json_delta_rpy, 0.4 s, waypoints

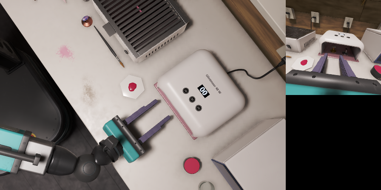R 463 571 37, -4 94 -34, 100 4 0, 50. Camera 477 496 938, -9 7 -99, 58 81 0

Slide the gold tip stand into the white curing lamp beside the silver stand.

{"arm": {"position": {"x": 1.6, "y": -42.1, "z": 15.5}, "rotation": {"roll": 0.0, "pitch": -0.1, "yaw": 0.4}, "grip": 0.59}}
